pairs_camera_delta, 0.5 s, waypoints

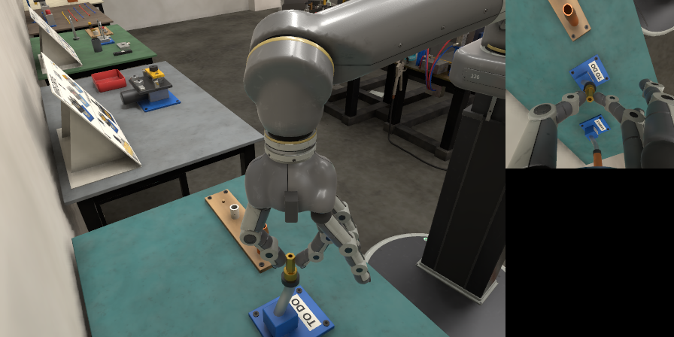R 54 124 528, 6 83 56, 100 -1 -8, 11, tips 0 -18 176, 30 95 177, 0 17 178, -30 97 176. Camera 561, -6 -83 -55

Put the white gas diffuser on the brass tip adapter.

position x=-4 y=-22 z=-2 rotation rx=-0.1 ry=-1.7 rz=-1.1 grip=+22 thumb thumb_x=+0 thumb_y=-11 thumb_z=+0 index index_x=+0 index_y=+25 index_z=-15 middle middle_x=+0 middle_y=+10 middle_z=+0 ring ring_x=+0 ring_y=+24 ring_z=-16
